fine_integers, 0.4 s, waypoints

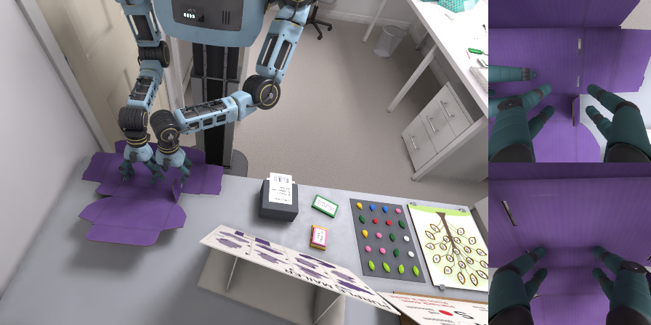R 405 -185 804, 32 0 -95, 0 100 0, 66, tips 19 -42 131, 19 41 131, -19 43 131, -19 -43 131. L 412 -67 851, 4 0 -100, 1 100 0, 50, tips 18 33 131, 19 -34 132, -19 -31 131, -19 33 131. Base. Camera 860 129 1582, -59 4 -81, -8 99 10
40471,-18539,80374,25,28152,49,6628,1851,-4163,13107,1857,4085,13145,-1857,4343,13072,-1857,-4317,13123,41168,-6695,85139,103,31008,-41,5001,1827,3256,13127,1857,-3366,13152,-1857,-3124,13059,-1857,3319,13104,0,0,0

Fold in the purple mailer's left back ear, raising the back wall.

40598,-18592,79611,42,28084,-59,7590,1851,-4463,13108,1857,4796,13143,-1857,4357,13076,-1857,-4285,13124,41312,-5948,84964,112,31166,77,3833,1827,2582,12978,1857,-2385,13013,-1857,-2224,12974,-1857,2384,12964,-1,-3,1
